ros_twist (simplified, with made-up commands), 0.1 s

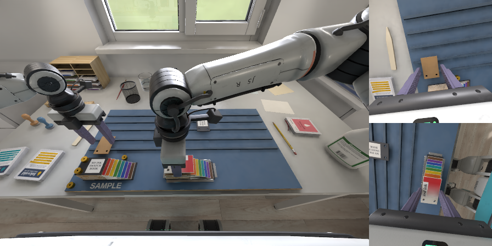R 311 22 84, 0 -1 -100, -100 -2 0, 57. L 415 324 50, 0 0 -100, 1 -100 0, 66. Base. Head 0 49. Camera 148 0 457, 66 0 -75, 0 -100 0

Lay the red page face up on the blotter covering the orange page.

right_twist: {linear: {x: 0.000, y: 0.002, z: -0.042}, angular: {x: 0.00, y: 0.00, z: 0.00}}
right_gripper: {position: 0.053}
left_twist: {linear: {x: -0.003, y: -0.002, z: -0.050}, angular: {x: 0.00, y: 0.00, z: 0.00}}
left_gripper: {position: 0.066}
cmd_vel: {linear: {x: 0.000, y: 0.000}, angular: {z: 0.00}}
head: {pan: 0.00, tilt: 0.00}
